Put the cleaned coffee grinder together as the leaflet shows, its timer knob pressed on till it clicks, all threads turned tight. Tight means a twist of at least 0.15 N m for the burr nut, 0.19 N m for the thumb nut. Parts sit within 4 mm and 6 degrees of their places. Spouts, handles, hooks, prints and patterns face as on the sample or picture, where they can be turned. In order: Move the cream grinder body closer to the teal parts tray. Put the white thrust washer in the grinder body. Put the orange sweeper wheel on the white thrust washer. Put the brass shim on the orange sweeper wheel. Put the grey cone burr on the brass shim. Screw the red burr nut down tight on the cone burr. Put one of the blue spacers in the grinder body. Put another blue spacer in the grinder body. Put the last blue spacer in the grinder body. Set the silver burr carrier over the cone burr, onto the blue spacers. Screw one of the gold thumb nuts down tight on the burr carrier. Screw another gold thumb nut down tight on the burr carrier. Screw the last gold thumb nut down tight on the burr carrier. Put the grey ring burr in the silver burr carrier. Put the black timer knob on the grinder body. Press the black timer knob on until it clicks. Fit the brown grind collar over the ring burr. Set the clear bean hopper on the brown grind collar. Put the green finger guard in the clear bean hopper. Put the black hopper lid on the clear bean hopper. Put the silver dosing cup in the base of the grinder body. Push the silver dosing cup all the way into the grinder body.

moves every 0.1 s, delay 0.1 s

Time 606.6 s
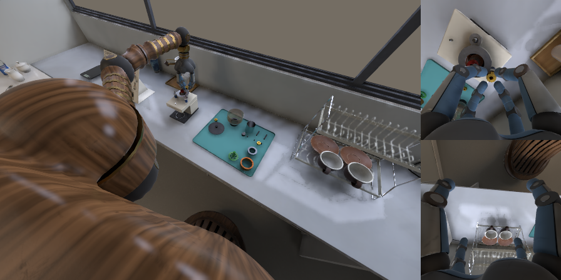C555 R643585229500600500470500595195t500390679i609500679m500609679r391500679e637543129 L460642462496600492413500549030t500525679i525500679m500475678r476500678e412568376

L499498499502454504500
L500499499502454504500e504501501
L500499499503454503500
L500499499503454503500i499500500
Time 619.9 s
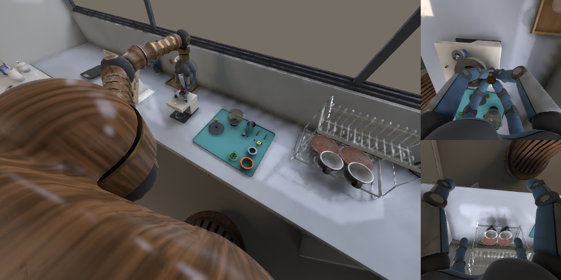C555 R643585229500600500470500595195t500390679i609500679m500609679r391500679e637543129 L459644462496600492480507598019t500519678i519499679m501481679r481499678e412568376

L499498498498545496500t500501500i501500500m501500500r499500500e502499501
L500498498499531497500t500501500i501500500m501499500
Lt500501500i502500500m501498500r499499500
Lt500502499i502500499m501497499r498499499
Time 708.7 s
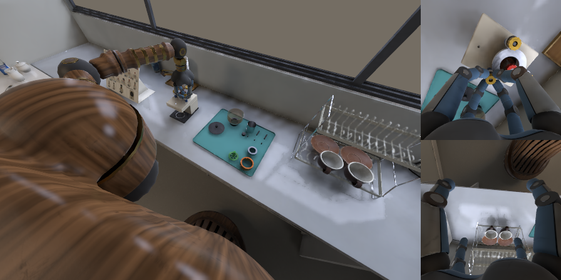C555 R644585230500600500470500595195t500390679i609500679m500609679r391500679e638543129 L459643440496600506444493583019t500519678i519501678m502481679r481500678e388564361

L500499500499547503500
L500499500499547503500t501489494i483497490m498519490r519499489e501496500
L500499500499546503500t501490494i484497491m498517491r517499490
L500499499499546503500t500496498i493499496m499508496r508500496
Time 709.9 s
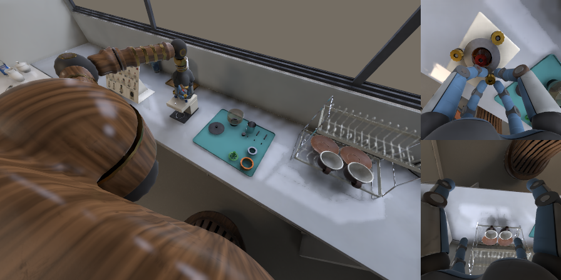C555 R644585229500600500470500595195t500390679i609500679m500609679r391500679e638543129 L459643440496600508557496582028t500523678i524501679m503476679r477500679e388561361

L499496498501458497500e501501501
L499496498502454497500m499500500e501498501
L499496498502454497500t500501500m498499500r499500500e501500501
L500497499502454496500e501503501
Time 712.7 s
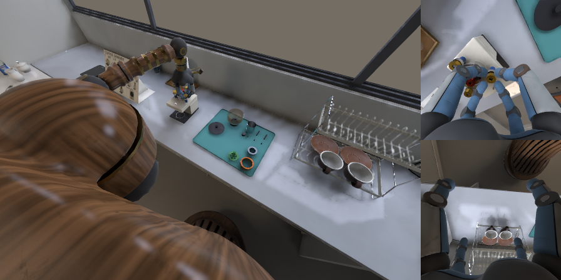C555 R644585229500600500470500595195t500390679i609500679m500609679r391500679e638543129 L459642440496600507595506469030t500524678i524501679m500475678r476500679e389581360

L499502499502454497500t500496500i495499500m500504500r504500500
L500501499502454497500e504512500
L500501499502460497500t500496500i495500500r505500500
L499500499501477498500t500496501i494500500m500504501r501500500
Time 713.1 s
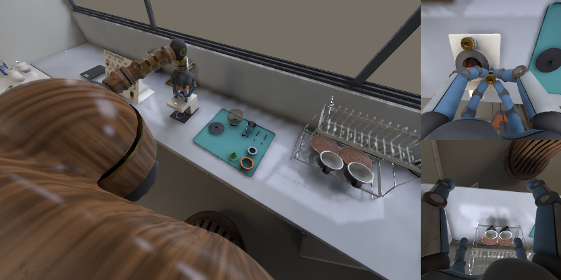C555 R644585229500600500470500595195t500390679i609500679m500609679r391500679e638543129 L459643440496600507593501536023t500521678i520500679m500478679r478500679e390586360

Lt500501500i500500499m500504500r500500499
Lt500498498i494500497m500504498r506501497
Lt500493496i488500494m500510494r513501494
L500499499500506501500t500490495i485499492m500512492r515500492
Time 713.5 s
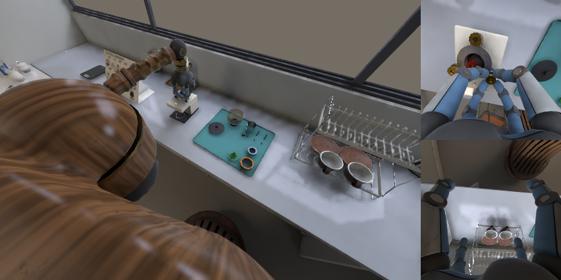C555 R644585229500600500470500595195t500390679i609500679m500609679r391500679e638543129 L459644440496600507591500542020t500520678i519501679m500480679r479500679e390587359

L500499499499524502500r515500493e500490503
L500499499499540503500m500512493
L500498499499546503500t500491495i484500491m500515492r516500492e499489502
L500498499498546503500t500490494i482501490m500516491r519500490
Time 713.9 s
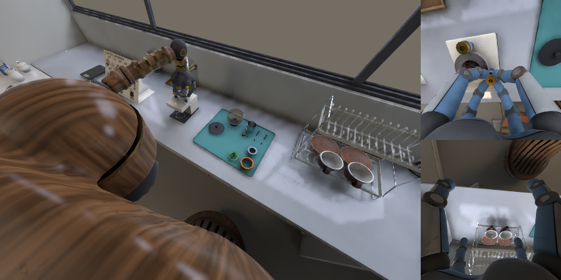C555 R644585229500600500470500595195t500390679i609500679m500609679r391500679e638543129 L459644440496600508599505491019t500518678i518500679m500480678r480500679e389582360

L500499499498546504500t500489494i481501489m501517490r520500489e500487503
L500499499499547504500
L499498499498547503500e499490501
L499498499498546503500i482501490m501518490r519500489
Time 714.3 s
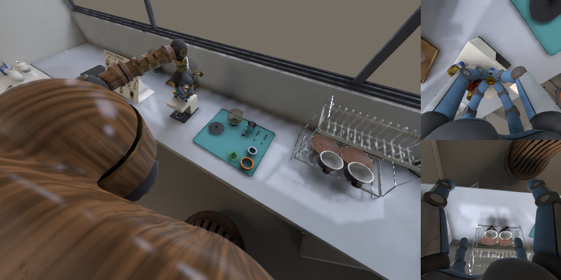C555 R644585229500600500470500595195t500390679i609500679m500609679r391500679e638543129 L459644439496600507568508428019t500518677i518500678m500480678r480500679e388578360

L499499499499546504500e500489502
L499498499499546504500
L499498499498546503500e501491502
L500499500498546503500
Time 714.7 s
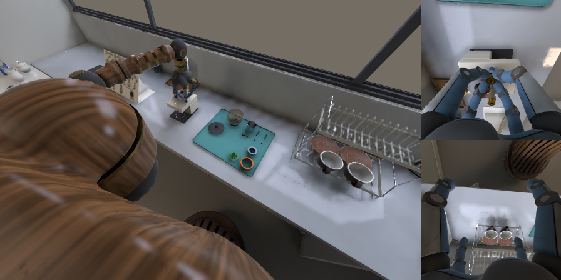C555 R644585229500600500470500595195t500390679i609500679m500609679r391500679e638543129 L459644439496600507504507400019t500518678i518500678m500480678r480500679e387574360

L500499499499547504500e502490503
L499498499499547504500m501517490r520499489
L499498500498546504500e502493502
L499498500498546504500e502492502
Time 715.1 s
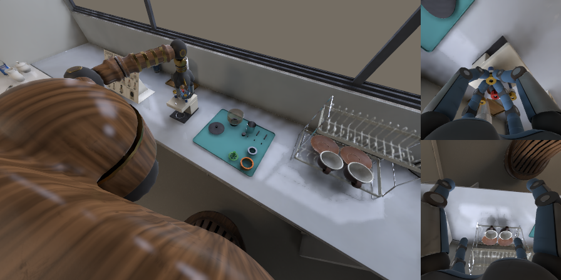C555 R644586230500600500470500595195t500390679i609500679m500609679r391500679e638543129 L459644439496600507437503422019t500519678i518500678m500480678r480500679e387571361

L500499500499546504500
L500499499499546503500e501491502
L499498500499547503500
L500498500499547504500
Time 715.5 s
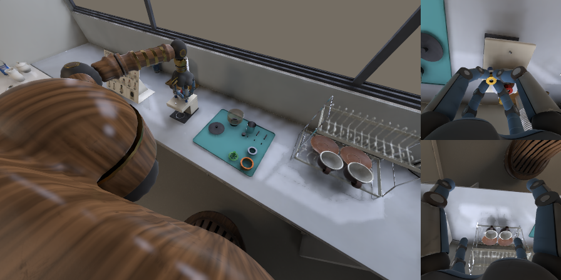C555 R644585230500600500470500595195t500390679i609500679m500609679r391500679e638543129 L459643439496600507401498483019t500519678i518500678m500481677r480500679e387567361

L500499500499546504500e501494501
L500499500499546503500i483500490m501515491r520498488
L500498500499546503500e500494500
L500498500499546503500
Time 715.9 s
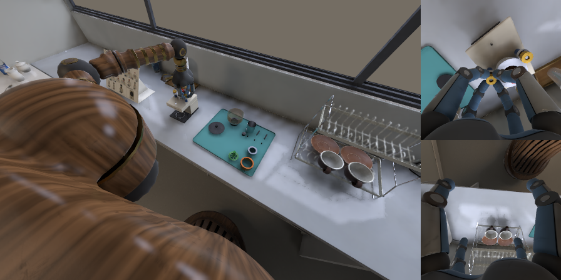C555 R644585230500600500470500595195t500390679i609500679m500609679r391500679e638543129 L459643439496600507415493552019t500519678i518501678m500481677r480500679e387564361

L500499499499547504500
L500498499499547504500e501494501
L500498499499546503500m499515492r519500489
L500498499498546503500e502494502
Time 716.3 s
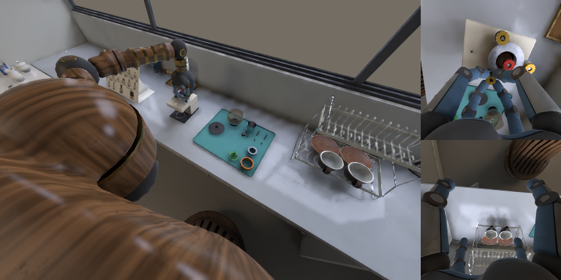C555 R644585229500600500470500595195t500390679i609500679m500609679r391500679e638543129 L459643439496600507471492595019t500519678i519501678m501481677r481499678e387562361

L500498499498546503500
L500498499499546503500t500493496i489500494m500509495r512500494
L500498499499547503500t500499499i498500499m500502499r502500499e501497501
L500498499499544503500t500501500i501500500m500499500r499500500
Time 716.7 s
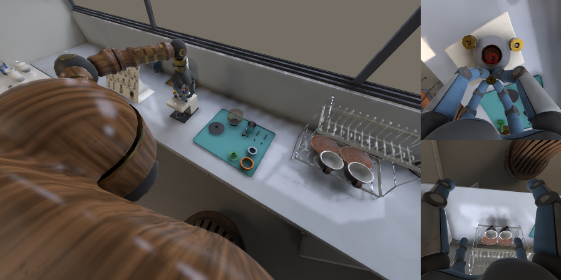C555 R644585229500600500470500595195t500390679i609500679m500609679r391500679e638543129 L459644439496600507541495591020t500520678i519501679m501480677r480500679e388561361

L500499499500526502500t500501500i501500500m500499500r499500500
L500499499500508501500t500502500i501501500m500499500r498500500
Lt500503499i502501499m500499499
Lt500502500m501499499r498499500
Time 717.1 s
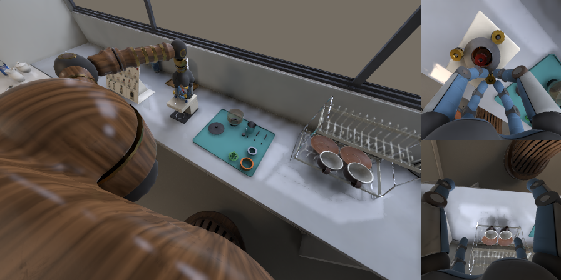C555 R644586229500600500470500595195t500390679i609500679m500609679r391500679e638543129 L459644440496600507561497579025t500522678i522501679m500477678r478500679e388561362

L500499499500497500500
L500498498501480498500e501499500
L500496498502462497500
L499495499502455497500e501502501
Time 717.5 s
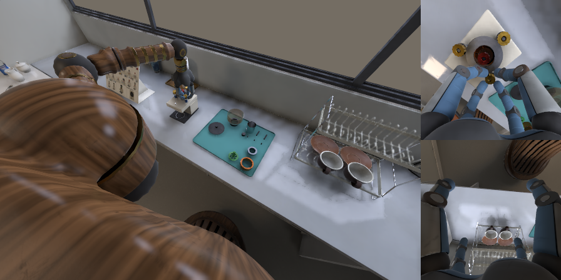C555 R644585229500600500470500595195t500390679i609500679m500609679r391500679e638543129 L459643439496600508535494594026t500523678i523501678m501477677r477499679e388561361

L499496499502454497500t500501500i501500501m499500501r499501500e502502502
L500497499502454496500e501501501
L500498499502454496500i501499500m499499501
L499499499501454497500i501499500
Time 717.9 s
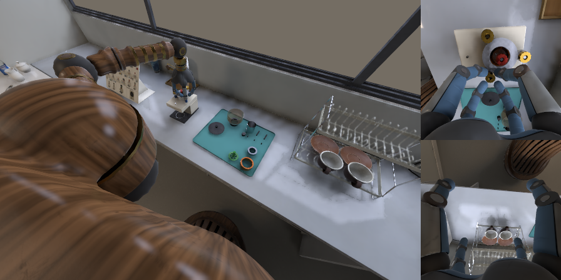C555 R644585229500600500470500595195t500390679i609500679m500609679r391500679e638543129 L459642440496600508465491593028t500524678i524501679m500477678r476500679e387562361

L500500498501453497500m500499501e502503502
L500499499502453496500
L500498499502454496500t500501501
L500498499502454497500e502503501
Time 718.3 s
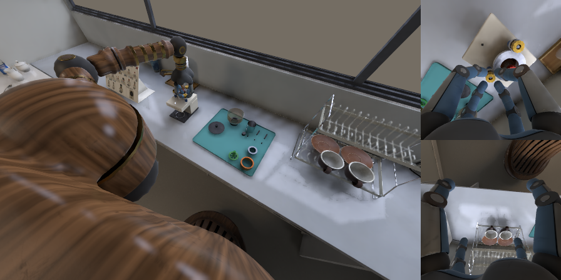C555 R644584229500600500470500595195t500390679i609500679m500609679r391500679e638542129 L459641439497600507412493546029t500524679i524500679m500475679r476500679e387563361

L499500499502454497500
L499500499502454497500e501504501
L500501498501454496500
L500497499502454496500e502504501
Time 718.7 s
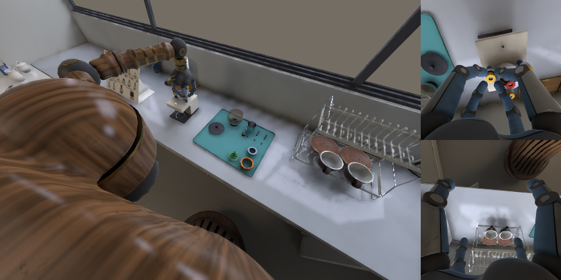C555 R644584229500600500470500595195t500390679i609500679m500609679r391500679e638542129 L459641439496600507403498477030t500525679i524500679m500475679r476500679e387565361

L499498499502454497500
L500500499502454497500e502506501
L500501499502454496500
L500498499502454496500e501504501
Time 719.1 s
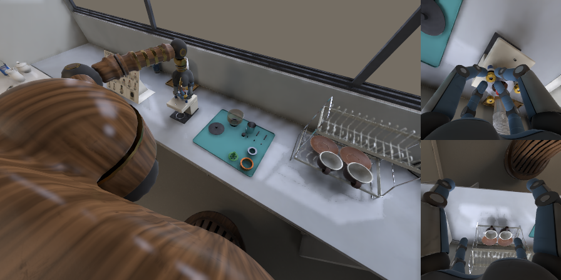C555 R644586229500600500470500595195t500390679i609500679m500609679r391500679e638543129 L459642440496600508442504419030t500525679i524500679m500475679r476500679e387569361

L500499499501454496500
L500499499502454497500
L499499499502453497500e503508501
L499499499502453496500e501504500
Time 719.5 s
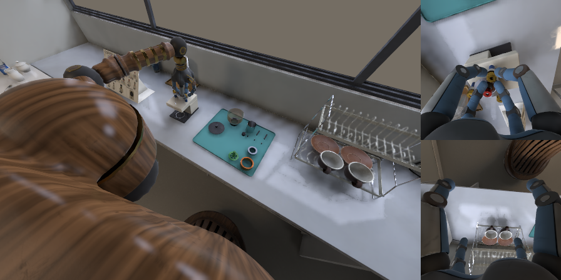C555 R644585229500600500470500595195t500390679i609500679m500609679r391500679e638543129 L459642439496600507510508401030t500525679i524500679m500475679r476500679e388572361

L500499499502454496500
L500500498502454497500
L500499499502454497500e503509501
L499501499502454496500
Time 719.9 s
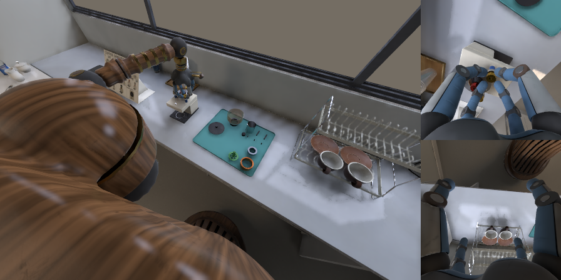C555 R644585229500600500470500595195t500390679i609500679m500609679r391500679e638543129 L459642439496600507573508432030t500525679i524500679m500475679r476500679e388575361

L499502499502454496500e502510500
L499502499502454497500
L500502499502454497500t500496500i497500500m500504500r504500500e503511500
L500502499502454496500t500494500i495500500m500505500r505500500
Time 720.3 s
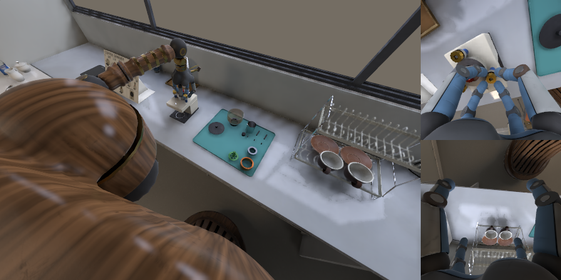C555 R644585229500600500470500595195t500390679i609500679m500609679r391500679e638543129 L459643439496600507600504497028t500524679i524500679m500476679r476500679e389580360

L500500499502455497500t500494500i495500500m500505500r505500500e503510500
L499500498501470498500t500494500i495500500m500501500r501500500
L500500499501489499500t500497498i497500498m499504498r504500498
Lt500493495i490499494m499512494r511500494
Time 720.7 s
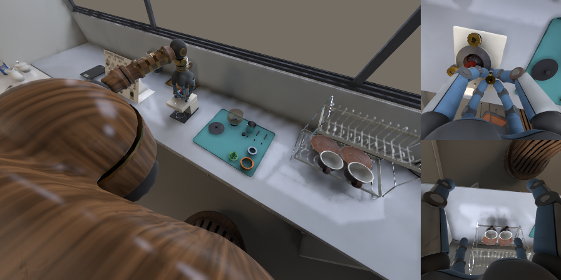C555 R644585229500600500470500595195t500390679i609500679m500609679r391500679e638543129 L459643440496600507591500541021t500519680i520501680m501478680r479500679e389583360

Lt500489493i484499491m499519490r517501491
L499499499500501500500t500489494i483499491m499519490r517501491
L499499499499516501500t500489494
L500499499499535503500r517500491e500491502
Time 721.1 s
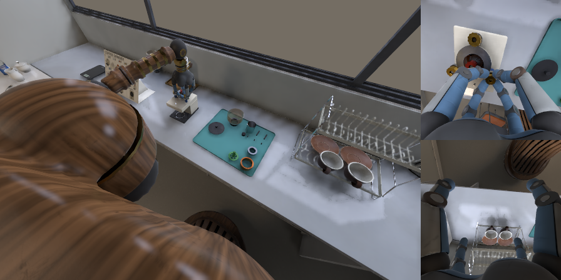C555 R644585229500600500470500595195t500390679i609500679m500609679r391500679e638543129 L459644439496600507595501532019t500518679i519501678m500480679r481501678e389583360

L500499498499544504500t500488493i483499490m500519489r518499490
L499499498498546504500i482499490e499487502
L499498499498547503500
L499498499498547503500e500489502
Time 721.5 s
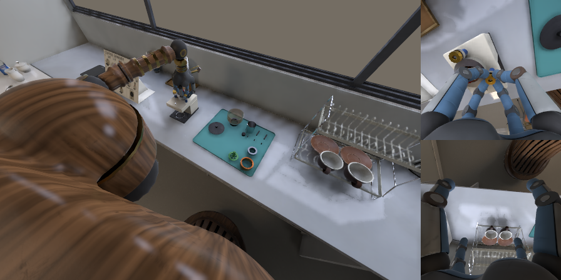C555 R644585229500600500470500595195t500390679i609500679m500609679r391500679e638543129 L459644439496600507593506463018t500518678i519500678m500480679r481500679e388578360

L499499499498546503500
L499499499498546504500e501491502
L499498499499546504500m501520488
L499499499498547504500e501491502
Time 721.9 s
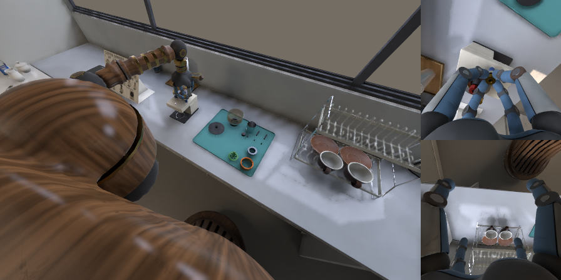C555 R644586229500600500470500595195t500390679i609500679m500609679r391500679e638543129 L459644439496600508545509411018t500518678i519500678m500480679r481500679e387575360

L499499499498547503500e500488502
L499498499498546503500
L499498499498546504500
L499499500499546504500e502493502
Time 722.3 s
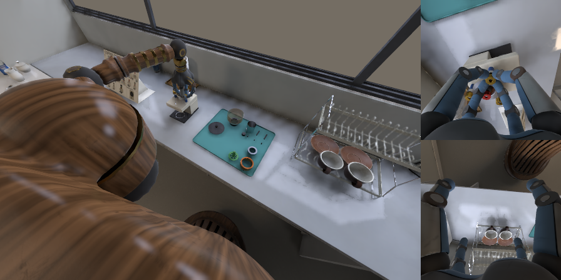C555 R644585229500600500470500595195t500390679i609500679m500609679r391500679e638543129 L459644439496600507475506403018t500518678i519500678m500480679r480500679e387570360

L499499500499546504500i483499491r519499489
L499498499498547504500e502493502
L499498499498547504500e502492502
L500499500499546503500
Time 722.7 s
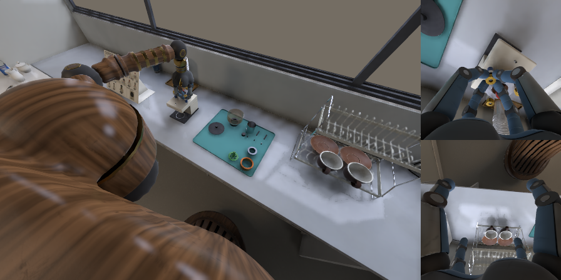C555 R644586229500600500470500595195t500390679i609500679m500609679r391500679e638544129 L459645439496600507417501444019t500518678i519500678m500480679r480501679e387568361

L500499500499546503500e502494502
L499499499499546504500r519496489
L499499500498547504500e503494503
L500498500498547504500
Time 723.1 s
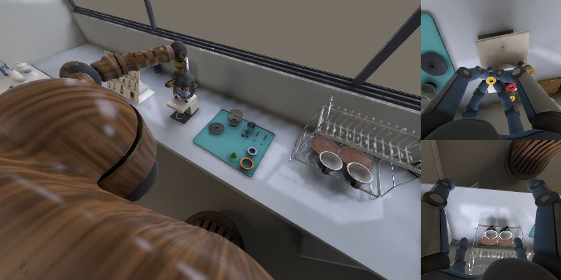C555 R644586230500600500470500595195t500390679i609500679m500609679r391500679e638544129 L459645439496600507401495512018t500518678i519500678m500480678r481500679e388566361

L500498499499546503500e503494503
L500499499499546503500
L500498499499546503500e501495501
L500498499499546504500
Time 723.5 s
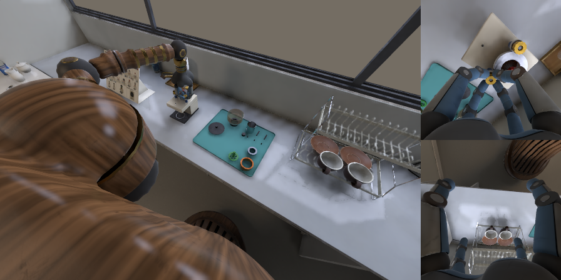C555 R644585229500600500470500595195t500390679i609500679m500609679r391500679e638543129 L459644439496600507433492574018t500519678i519501678m501481678r481500679e388563361

L500498499499547504500e502494502
L500498499499547503500
L500498499499546503500
L500498499499546504500t500490495i486498492m500516492r515499492e502497502
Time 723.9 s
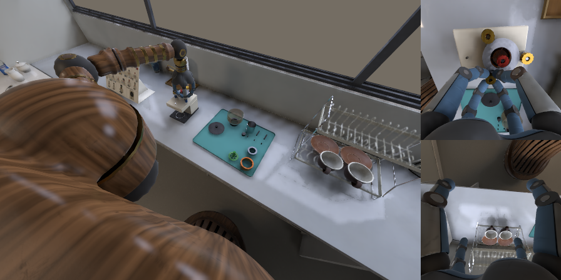C555 R644585229500600500470500595195t500390679i609500679m500609679r391500679e638543129 L459644439496600507499493600018t500519678i519501678m501480678r481499679e388562361

L500498499498546504500t500496498i494499497m500506497r506500497
L500498499498546503500t500501500i501500500m500499500r499500500e503496502
L500499499499534502500t500501500r499500500
L499499498500515501500t500502500i501500500m500499500r498500500
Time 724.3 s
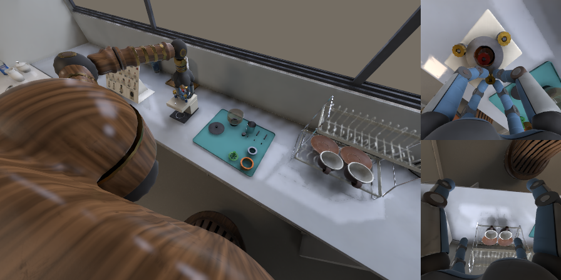C555 R644585229500600500470500595195t500390679i609500679m500609679r391500679e638543129 L459643440496600507559497580022t500520679i521500679m501478679r479500679e388559362

L499499499t500502499i502500499m500499499r498500499
Lt500503499i502501499m500498499r497499499
Lr498499500
L500498498501487499500i501500500
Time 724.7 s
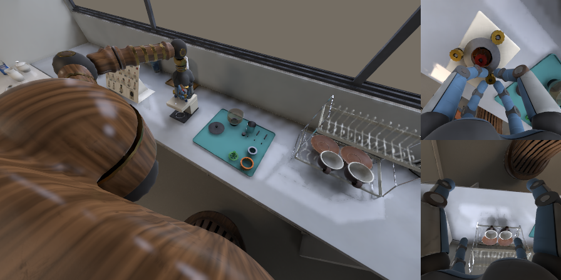C555 R644585229500600500470500595195t500390679i609500679m500609679r391500679e638543129 L459643440496600507562497579027t500523678i523501678m501477678r477499678e388560362

L499497498502468498500t500501501i501499501r499500501e500499500
L499496498502457497500m500499501
L499495499502454496500r499501500e501501501
L500496499502453496500e501501501
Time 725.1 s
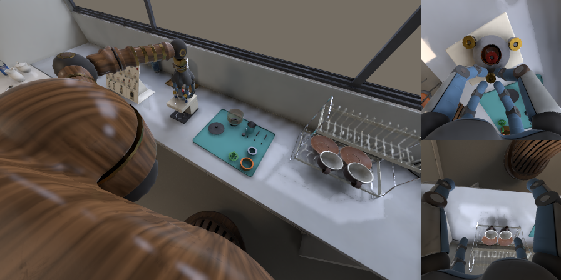C555 R644586229500600500470500595195t500390679i609500679m500609679r391500679e638543129 L459643439496600508507493599029t500524679i524500679m501475679r476499679e387561361

L500497499502453497500m499500500e503500502
L500499499501454497500
L500499499502454496500e502504502
L500499499502453496500
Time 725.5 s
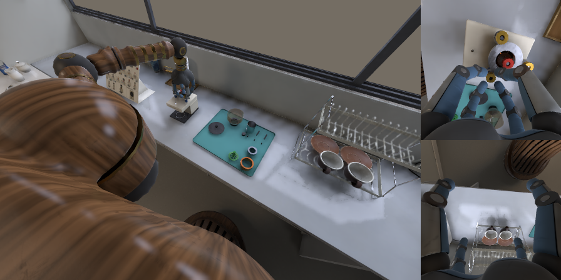C555 R644585229500600500470500595195t500390679i609500679m500609679r391500679e638543129 L459642439496600508439492579030t500524679i524500679m500475679r475500679e387561361

L499499499502453496500
L499499499502453497500e501503501
L500499499502454497500
L501499499501454496500e502504501
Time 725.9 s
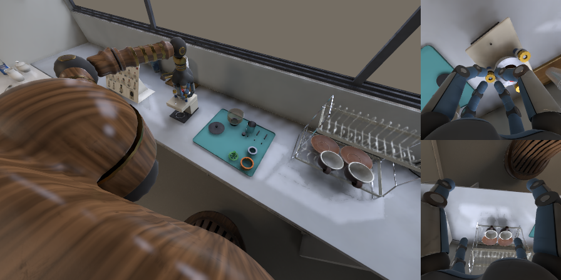C555 R644584229500600500470500595195t500390679i609500679m500609679r391500679e638542129 L459641439496600508402494518029t500524679i524500679m500475679r475500679e387562361

L500499499501453496500
L499500499502453497500e501504501
L499501498502454497500
L499498499502454497500e502506501
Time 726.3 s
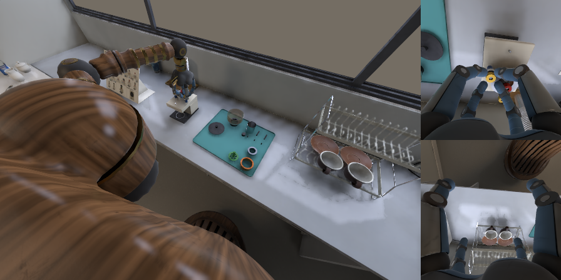C555 R644584229500600500470500595195t500390679i609500679m500609679r391500679e638542129 L459641439496600507414500449029t500524679i524500679m500475679r476500678e387564361

L499498499502453496500e502505501
L500500499502453496500
L500500499502454496500e501505501
L500499499502454496500
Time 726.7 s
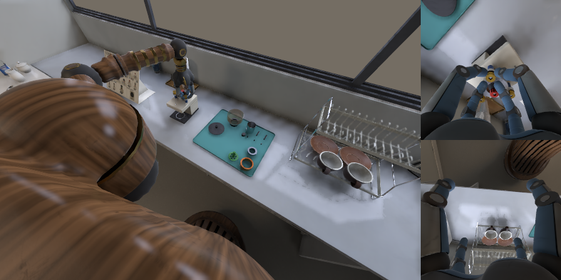C555 R644585229500600500470500595195t500390679i609500679m500609679r391500679e638543129 L459642439496600508470506405029t500524679i524500679m500475679r475500679e387568361

L499499498502454497500
L500499499502453497500e502506501
L500501499502453496500
L500501499502454496500e503510501
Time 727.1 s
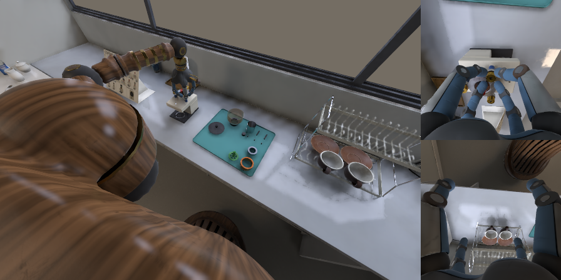C555 R644585229500600500470500595195t500390679i609500679m500609679r391500679e638543129 L459642439496600508541509409029t500524679i524500679m500475679r475500679e387571361

L499502499502454496500e503509501
L499503499502453496500t500496500i495500500m500503500r503500500
L500502499502453497500t500495500i494500500m500505500r504500500e503510501
L500501499502457497500t500495500i494500500m500505500r505500500
